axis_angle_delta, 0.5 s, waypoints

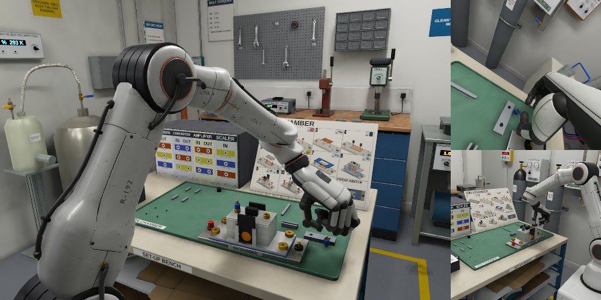R 605 -279 50, 0 1 -100, -12 -99 0, 9, tips 25 45 154, 25 89 156, 9 62 105, -14 57 93, -30 55 85. Base. Camera -169 -343 491, 88 40 -27, 40 -91 -3

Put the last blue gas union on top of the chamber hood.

position: 0.9 0.0 -3.8; rotation: -0.77 -0.63 0.07 0.7; thumb: 0.0 0.0 0.0; index: 0.0 0.0 0.0; middle: 0.0 0.0 0.0; ring: 0.0 0.0 0.0; little: 0.0 0.0 0.0
base: 0.0 0.0 0.0
